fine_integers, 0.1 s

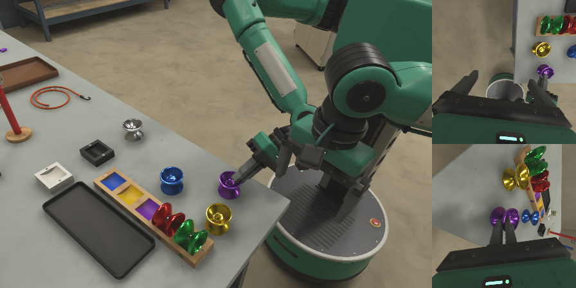R 646 -43 40, 69 -24 -68, 64 -23 73, 7. L 690 141 199, 0 0 -100, 0 -100 0, 110. Camera 1040 260 569, -54 -54 -65, -75 66 7
64609,-4342,4020,19691,13840,6018,664,68952,14139,19917,-31415,5,32,11000

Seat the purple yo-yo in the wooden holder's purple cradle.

64718,-4520,6849,20488,13770,6349,0,68933,14148,19932,-31409,5,14,11000
